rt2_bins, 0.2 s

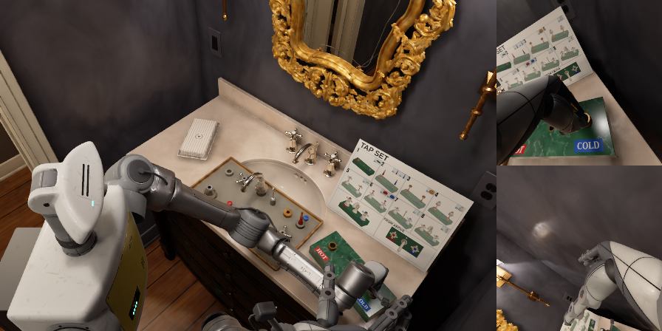R 582 -148 688, 50 86 -13, 86 -51 -3, 104, tips 9 -10 133, 25 112 135, 7 113 135, -11 113 131. L 793 131 81, 13 -7 -99, -63 -77 -3, 0, tips 17 -38 134, 17 -61 135, 7 -48 67, -11 -47 60. Base. Camera 402 -435 1288, -1 67 -74, 100 0 -1

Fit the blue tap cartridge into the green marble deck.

0 128 128 128 128 128 128 0 128 128 128 128 128 128 128 128 128 128 128 128 128 128 128 128 128 128 255 128 128 127 128 128 128 128 128 128 128 128 128 128 128 128
